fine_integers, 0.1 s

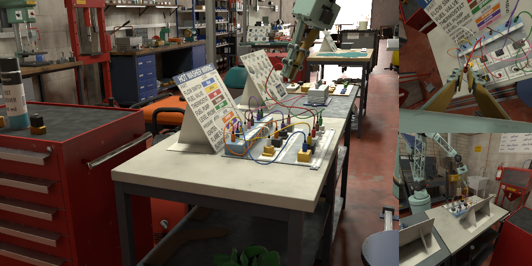R 602 -371 1139, 30 -28 -91, -89 27 -37, 13. Base. Camera 1791 189 1315, -75 -59 -28, -61 79 -3
60180,-37097,113914,-17443,24329,-6219,1343,0,0,0

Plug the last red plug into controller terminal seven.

57380,-40755,113514,-19206,24583,-7691,695,-2,-3,-1
